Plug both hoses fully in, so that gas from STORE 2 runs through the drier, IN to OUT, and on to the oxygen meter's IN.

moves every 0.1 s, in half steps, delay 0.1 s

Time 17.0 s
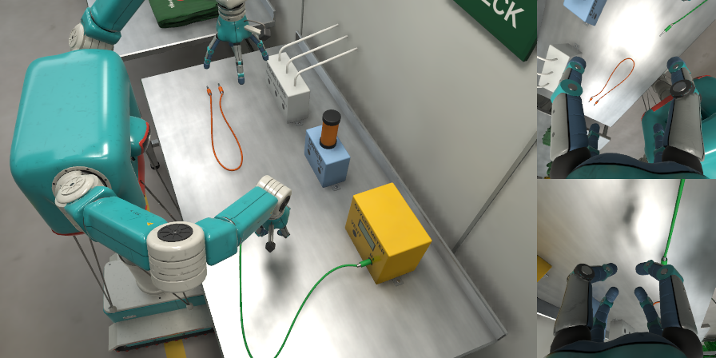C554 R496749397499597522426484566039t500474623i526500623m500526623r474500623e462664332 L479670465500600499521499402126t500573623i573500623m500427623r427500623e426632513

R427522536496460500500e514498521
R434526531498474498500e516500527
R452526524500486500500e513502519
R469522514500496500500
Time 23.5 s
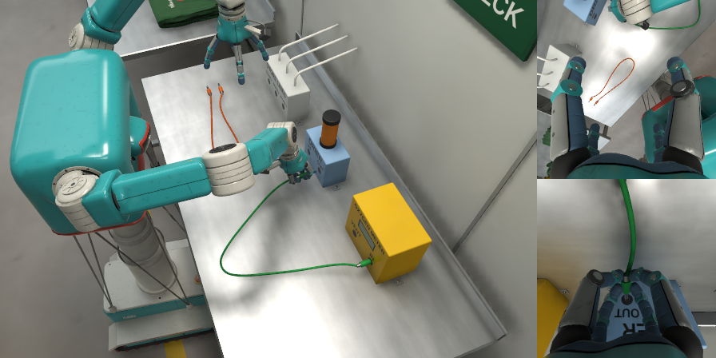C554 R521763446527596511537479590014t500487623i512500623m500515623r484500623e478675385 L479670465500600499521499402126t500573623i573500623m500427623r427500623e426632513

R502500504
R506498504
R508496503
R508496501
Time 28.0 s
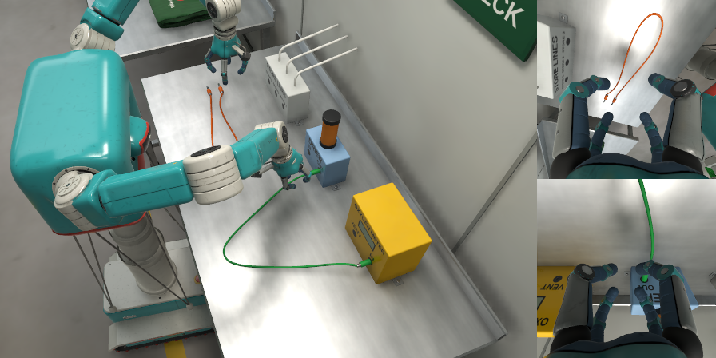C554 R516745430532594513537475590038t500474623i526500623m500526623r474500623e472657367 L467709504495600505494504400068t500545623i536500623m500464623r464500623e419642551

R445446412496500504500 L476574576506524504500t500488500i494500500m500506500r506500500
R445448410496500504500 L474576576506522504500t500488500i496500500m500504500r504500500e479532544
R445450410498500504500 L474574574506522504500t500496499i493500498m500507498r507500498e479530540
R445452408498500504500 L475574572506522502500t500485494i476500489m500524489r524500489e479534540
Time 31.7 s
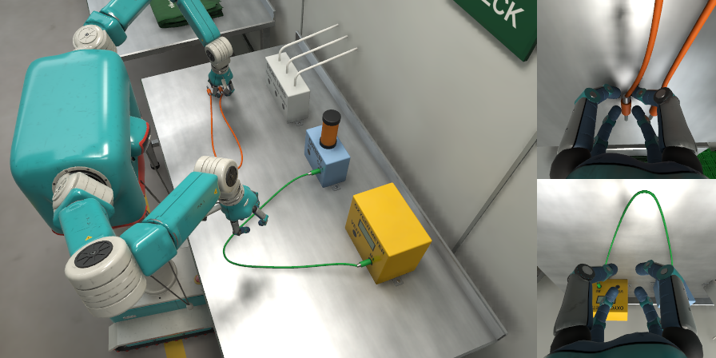C554 R487722383527596511538479590038t500475623i526500623m500526623r474500623e438653317 L455773552494598518455514412025t500519623i519500623m500481623r481500623e414673575

Lt500495500i495500500m500501500r505500500
Lt500495500i495500500r500500499
Lt500495500i500500499r500500499
Lt500494499i501500499
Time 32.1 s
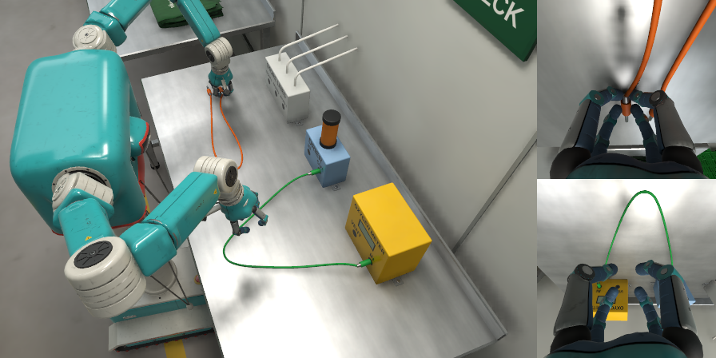C554 R487722383527596511538479590038t500475623i526500623m500526623r474500623e438653317 L455773552494598518455514412019t500514624i515500624m500482624r483500624e414673574

L498502502
Lt500496498i493500498m500507497r506500498
Lt500494496i487500495m500513494r511500495
Lt500492495i484500494m500515493r513500494
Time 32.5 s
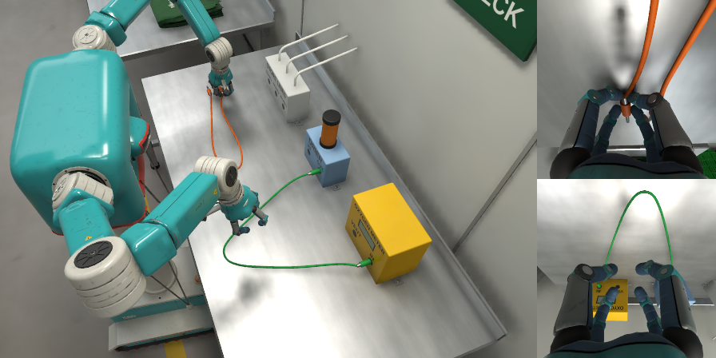C554 R487722383527596511538479590038t500475623i526500623m500526623r474500623e438653317 L455773552494598518455514412016t500510623i516500623m500482624r483500623e414673574

hold
hold
hold
hold
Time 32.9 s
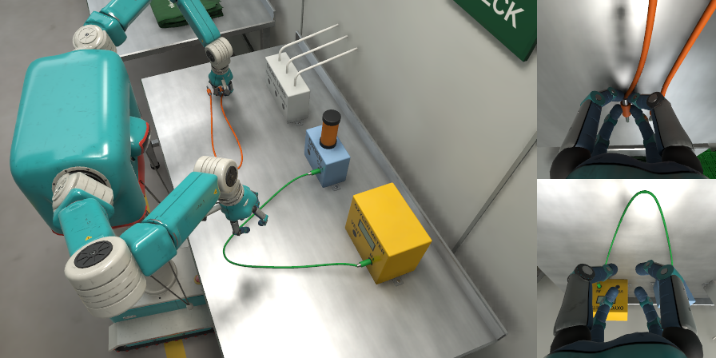C554 R487722383527596511538479590038t500475623i526500623m500526623r474500623e438653317 L455773552494598518455514412013t500510623i514500623m500484623r485500622e414673574

hold
hold
hold
hold
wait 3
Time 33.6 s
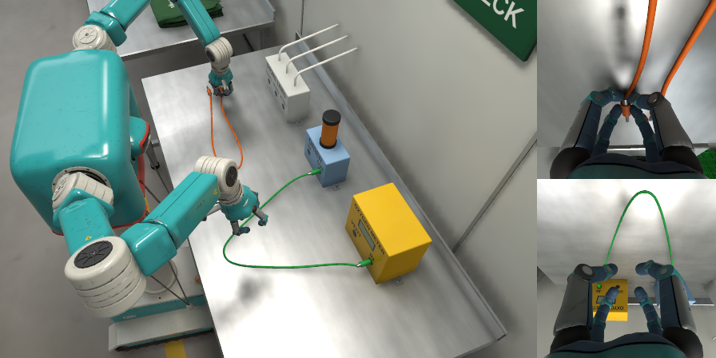C554 R487722383527596511538479590038t500475623i526500623m500526623r474500623e438653317 L455773552494598518455514412013t500510623i514500623m500484623r485500622e414673574

hold
L500482494
L505462484
L515452461502508500500
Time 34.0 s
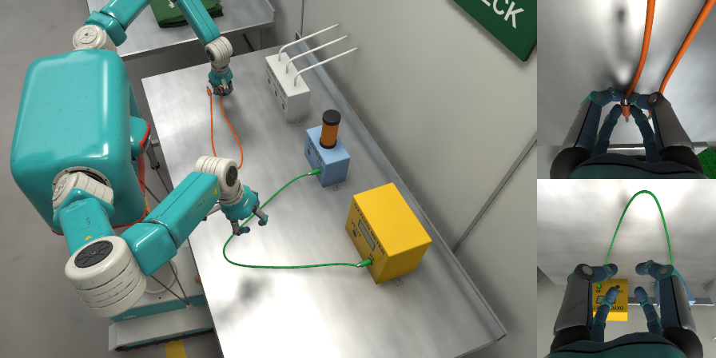C554 R487722383527596511538479590038t500475623i526500623m500526623r474500623e438653317 L455771551494598518455513412013t500510623i514500623m500484623r485500622e414672574

L525452438502516500500e532472469
L532460421502528502500e549476456
L535468413502540502500e554482450
L537476413502548500500
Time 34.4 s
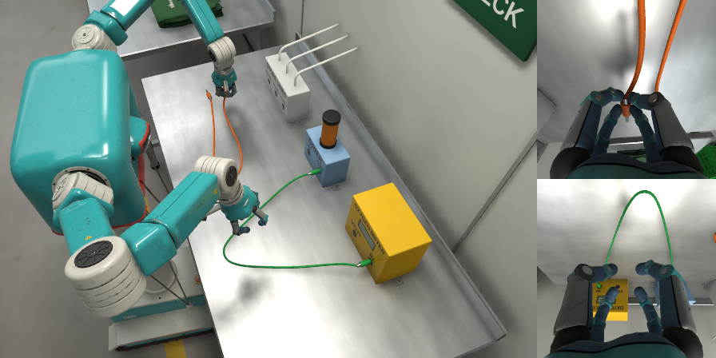C554 R487722383527596511538479590038t500475623i526500623m500526623r474500623e438653317 L461762537496598521441514421013t500510623i514500623m500484623r485500622e420667568

L537482413502550500500
L538486415502552500500
L538490415500554500500
L538492417500554500500
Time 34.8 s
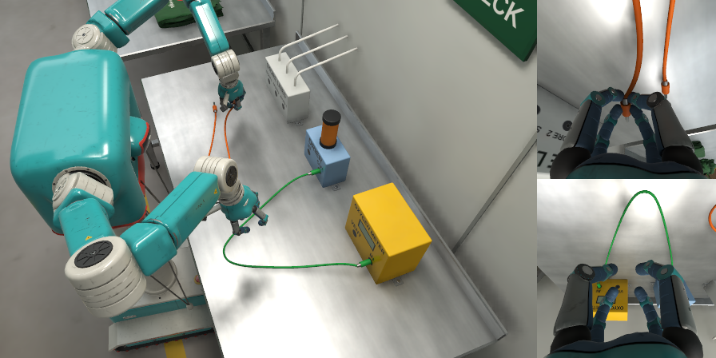C554 R487722383527596511538479590038t500475623i526500623m500526623r474500623e438653317 L470759518504597522416515449013t500510623i514500623m500484623r485500622e431666557

L538494417502554498500e541502439
L540494419502552498500e537502437
L542496419502552498500
L542500419500552498500
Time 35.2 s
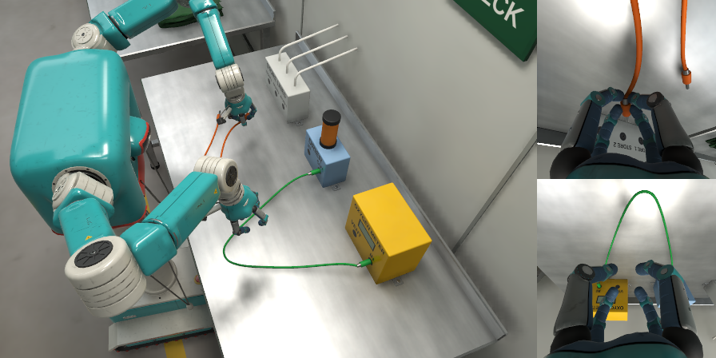C554 R487722383527596511538479590038t500475623i526500623m500526623r474500623e438653317 L479758500514597520402516486013t500510623i514500623m500484623r485500622e440667544

L542500419500552498500
L544502418502550498500
L550504418502550498500
L556506417500546498500
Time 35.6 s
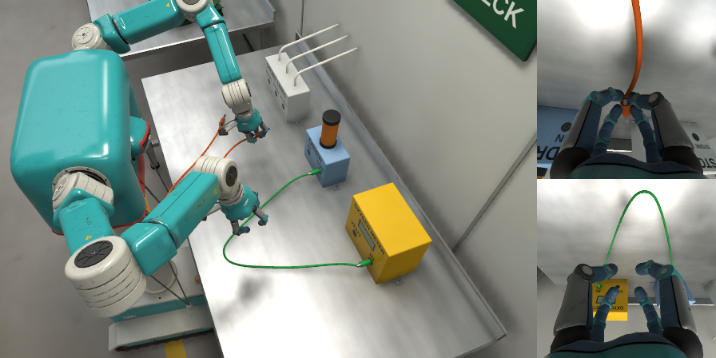C554 R487722383527596511538479590038t500475623i526500623m500526623r474500623e438653317 L489759482521597514405518524013t500510623i514500623m500484623r485500622e446671531

L558508419500540498500
L559510429500528498500
L556512446500514498500
L548512470
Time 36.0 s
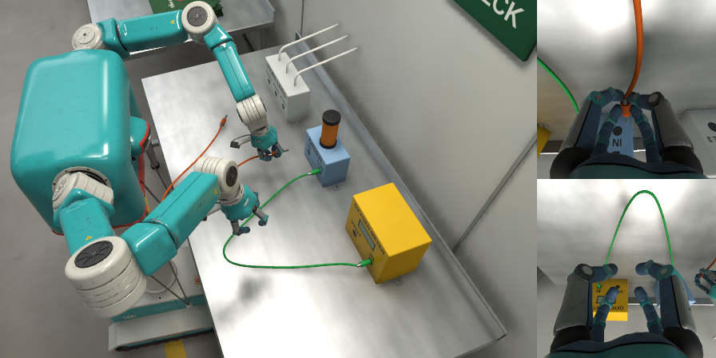C554 R487722383527596511538479590038t500475623i526500623m500526623r474500623e438653317 L502761465525596508414518548013t500510623i514500623m500484623r485500622e451679517

L535508491500502500500
L518502501
L504498500
L500496500500500498500
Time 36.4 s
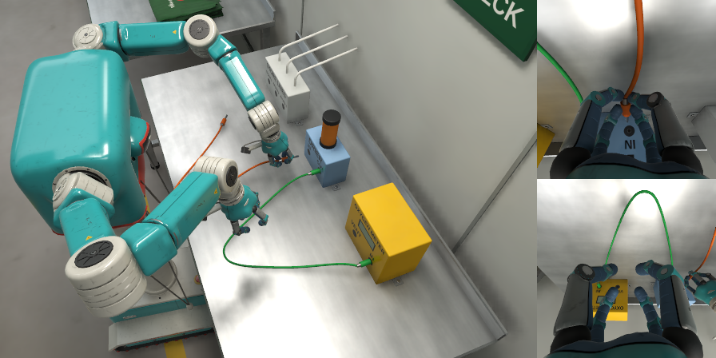C554 R487722383527596511538479590038t500475623i526500623m500526623r474500623e438653317 L508763463525597508415518549013t500510623i514500623m500484623r485500622e452685511

hold
hold
L502496502
L506496502
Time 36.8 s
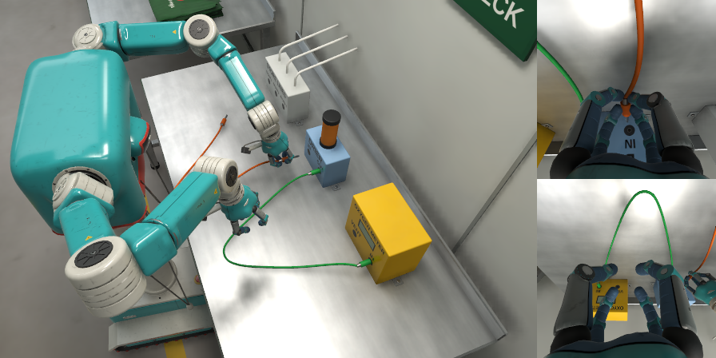C554 R487722383527596511538479590038t500475623i526500623m500526623r474500623e438653317 L509763463525596508415518549013t500510623i514500623m500484623r485500622e452685511

L508496503500498498500
L508496503
L506496504
L506498504502498500500
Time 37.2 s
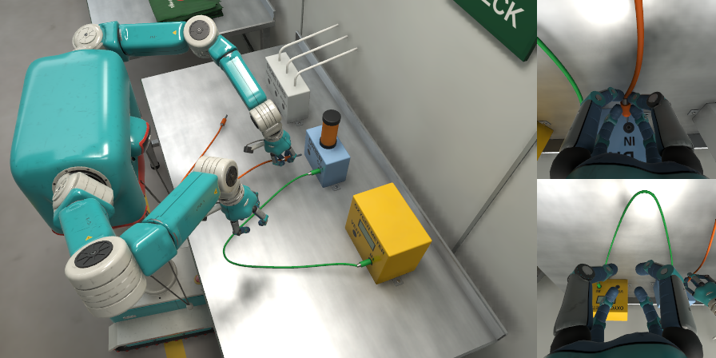C554 R487722383527596511538479590038t500475623i526500623m500526623r474500623e438653317 L511763464526596508415519548013t500510623i514500623m500484623r485500622e452685510

L508496503
L508496501500498498500
L508496501
L506498504
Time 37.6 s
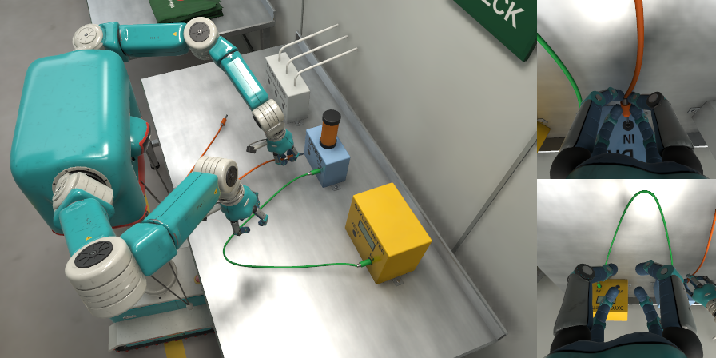C554 R487722383527596511538479590038t500475623i526500623m500526623r474500623e438653317 L513763465527596509414520547013t500510623i514500623m500484623r485500622e452686510

L506496504
L508496503502498500500
L508496503
L506498504
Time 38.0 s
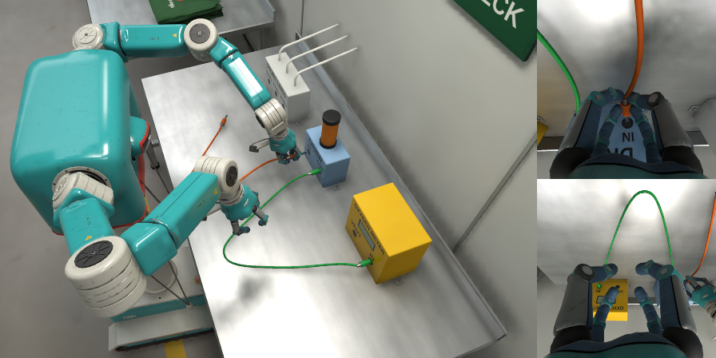C554 R487722383527596511538479590038t500475623i526500623m500526623r474500623e438653317 L515763465527596510414519546013t500510623i514500623m500484623r485500622e452687509

L508498503
L508498503
L508496503
L508496503
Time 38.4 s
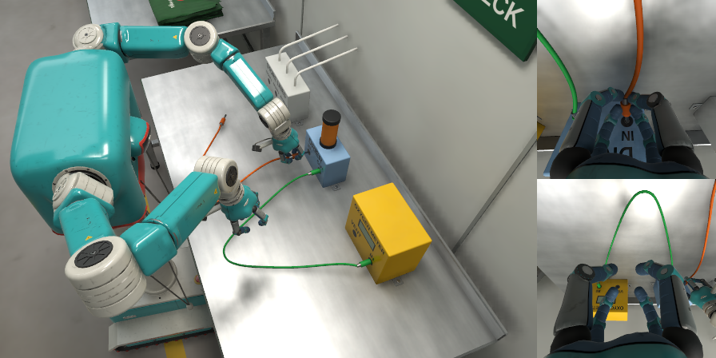C554 R487722383527596511538479590038t500475623i526500623m500526623r474500623e438653317 L517763466527596510413519546013t500510623i514500623m500484623r485500622e452688508

L508496503
L508496503
hold
L502496502500500498500
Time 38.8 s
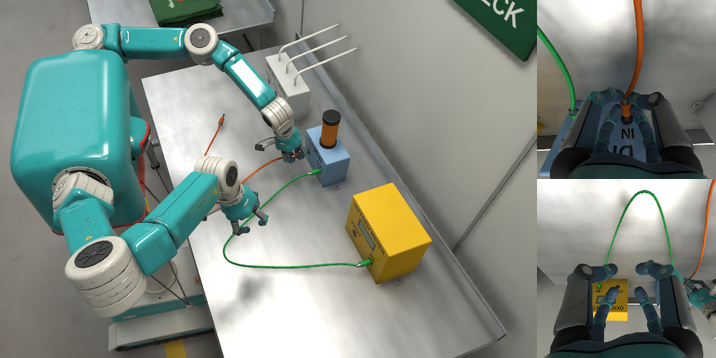C554 R487722383527596511538479590038t500475623i526500623m500526623r474500623e438653317 L519763467526596510413519546013t500510623i514500623m500484623r485500622e452689507

hold
hold
L506496504t500489494i482500490m500518491r516500492
L513496507t500479485i468500476m500532478r530500479
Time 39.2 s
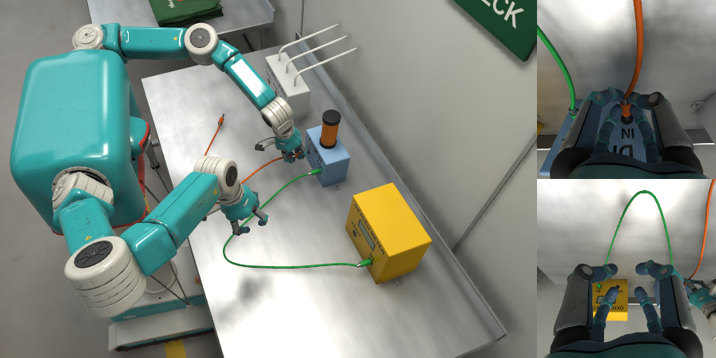C554 R487722383527596511538479590038t500475623i526500623m500526623r474500623e438653317 L519763467527596510414520546013t500510623i514500623m500484623r486500622e452689507

L517496511t500470473i458500457m500542460r540500461
L521496514t500469471i457500454m500543456r541500457
L519496513t500470472
L521494514i458500455
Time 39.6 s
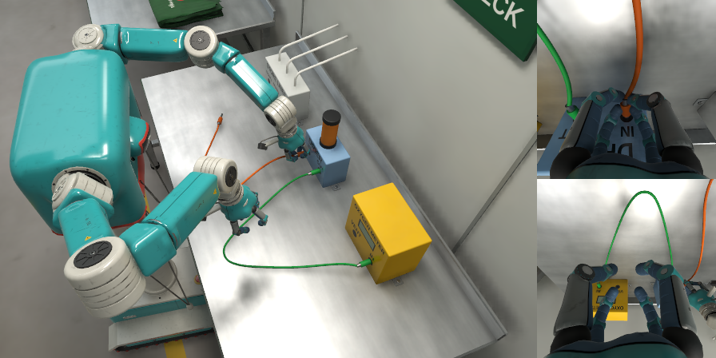C554 R487722383527596511538479590038t500475623i526500623m500526623r474500623e438653317 L521763468526596509414519547011t500508621i512500622m500484622r486500622e452691506

L525496516502498496500
L529496518501498492500t500471473
L532496520503500488500
L525494518505500488500
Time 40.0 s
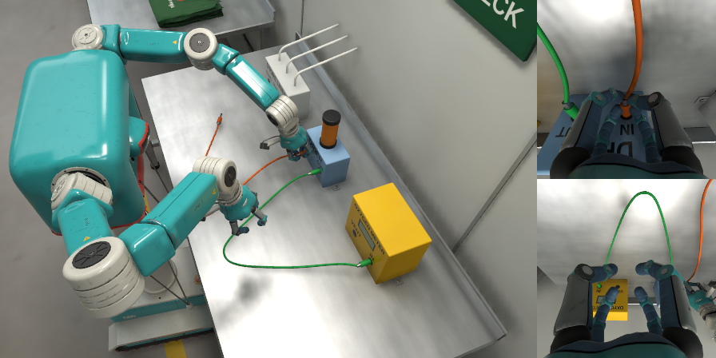C554 R487722383527596511538479590038t500475623i526500623m500526623r474500623e438653317 L523763469529595510414521547011t500508621i512500622m500484622r486500622e452692505

L523492516
L525492518
hold
hold
L515494511
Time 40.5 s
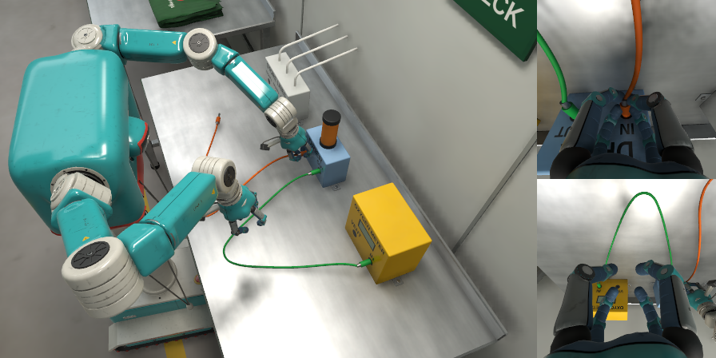C554 R486722383527596511538479590038t500475623i526500623m500526623r474500623e438653317 L523763469531594511415522548010t500508621i512500622m500484622r487500622e452692505

L504496506
L500496502
L496496498
L496498498500498498500
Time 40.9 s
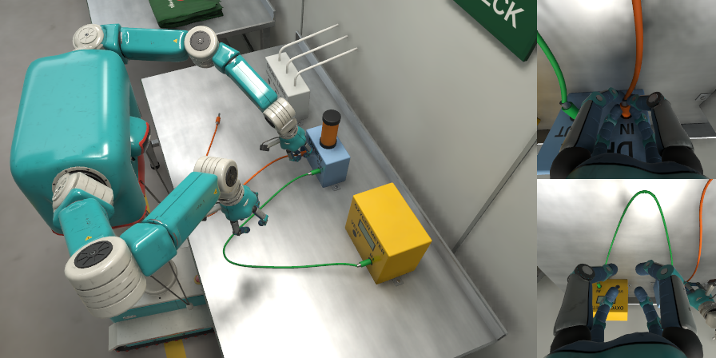C554 R487722383527596511538479590038t500475623i526500623m500526623r474500623e438653317 L523763469532594512415523547010t500508621i512500622m500484622r487500622e452690506

hold
hold
E502501
E519505
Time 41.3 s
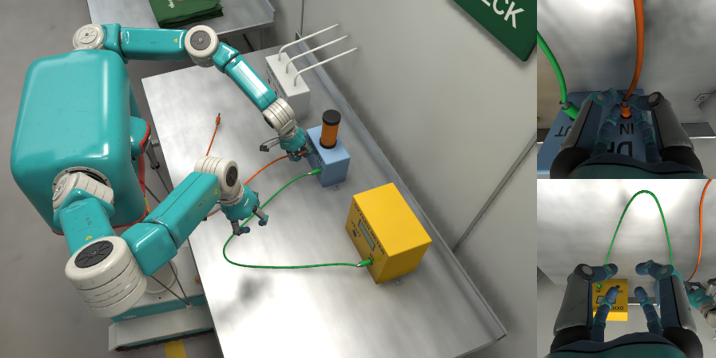C554 R487722383527596511538479590038t500475623i526500623m500526623r474500623e438653317 L523763469533594512415524547011t500508621i512500622m500484623r487500622e452690506

E548511
E581519
E604524
E607526
